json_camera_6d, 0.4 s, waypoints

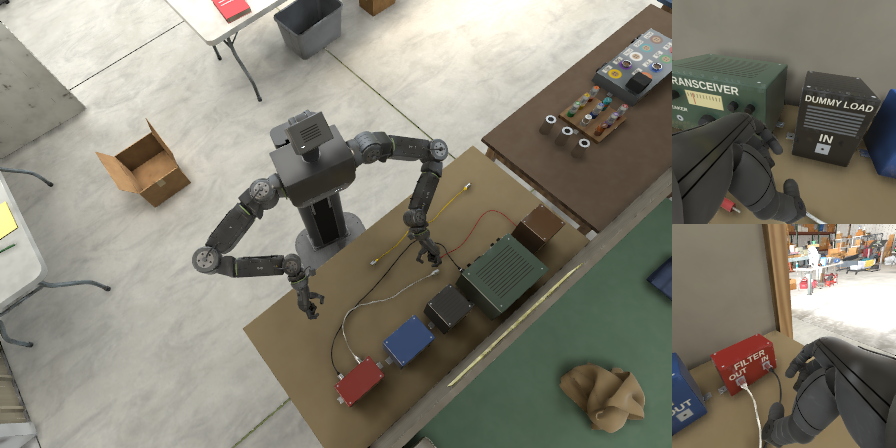R -54 312 1471, 74 49 47, -35 87 -35, 20, tips 13 17 90, 14 62 92, 5 37 62, -8 33 56, -18 33 50. L 363 166 1607, -17 90 39, -93 -27 23, 19, tips 13 -17 90, 14 -61 92, 6 -36 62, -8 -33 55, -18 -32 49. Base. Camera 1674, -10 -41 -91
{"right": {"position": [-0.054, 0.312, 1.471], "rotation": [0.583, -0.097, -0.807, -0.346, 0.869, -0.354], "gripper": 0.020, "thumb": [0.013, 0.017, 0.090], "index": [0.014, 0.062, 0.092], "middle": [0.005, 0.037, 0.062], "ring": [-0.008, 0.033, 0.056], "little": [-0.018, 0.033, 0.050]}, "left": {"position": [0.363, 0.166, 1.607], "rotation": [-0.312, 0.326, -0.892, -0.935, -0.273, 0.227], "gripper": 0.019, "thumb": [0.013, -0.017, 0.090], "index": [0.014, -0.061, 0.092], "middle": [0.006, -0.036, 0.062], "ring": [-0.008, -0.033, 0.055], "little": [-0.018, -0.032, 0.049]}, "base": [0.000, 0.000, 0.000]}

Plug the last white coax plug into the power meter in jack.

{"right": {"position": [-0.054, 0.311, 1.471], "rotation": [0.582, -0.097, -0.807, -0.346, 0.868, -0.355], "gripper": 0.020, "thumb": [0.013, 0.016, 0.090], "index": [0.014, 0.063, 0.091], "middle": [0.005, 0.036, 0.062], "ring": [-0.008, 0.033, 0.056], "little": [-0.018, 0.033, 0.049]}, "left": {"position": [0.364, 0.165, 1.607], "rotation": [-0.313, 0.327, -0.892, -0.935, -0.273, 0.228], "gripper": 0.020, "thumb": [0.013, -0.017, 0.090], "index": [0.014, -0.063, 0.091], "middle": [0.006, -0.036, 0.062], "ring": [-0.008, -0.033, 0.055], "little": [-0.018, -0.032, 0.049]}, "base": [-0.015, 0.106, 0.123]}
